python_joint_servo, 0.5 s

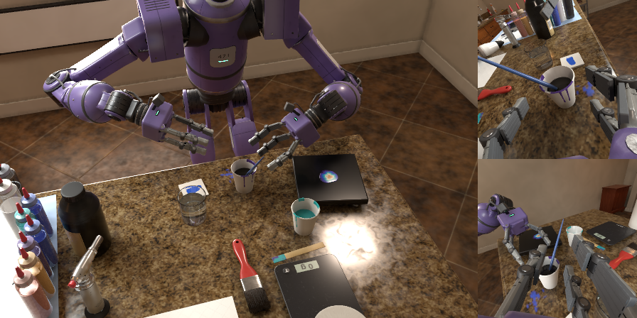R joints 10 66 12 134 -74 40 -17, 457 -141 210, 46 84 -29, 79 -53 -29, 36. L joints 30 42 -6 125 -93 68 -45, 460 37 105, 17 -87 -47, -99 -13 -11, 96. Torso joints 480. Camera 1457 -260 1042, -72 16 -67, 24 97 -3
right.servo_j([0.167, 1.150, 0.214, 2.344, -1.295, 0.689, -0.297])
right.gripper.move(0.036)
left.servo_j([0.521, 0.741, -0.105, 2.176, -1.617, 1.190, -0.788])
left.gripper.move(0.096)
torso.move(0.480)

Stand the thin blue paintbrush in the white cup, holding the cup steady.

right.servo_j([0.167, 1.150, 0.213, 2.344, -1.296, 0.689, -0.296])
left.servo_j([0.490, 0.821, 0.030, 2.204, -1.478, 1.243, -0.789])
